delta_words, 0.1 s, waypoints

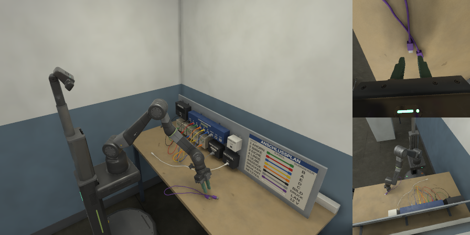R 164 983 948, 27 93 -25, 67 0 74, 29. Base. Camera 1053, -1 45 89, 100 3 0

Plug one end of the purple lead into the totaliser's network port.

R down 10 ccw 1 close 7 B500500500
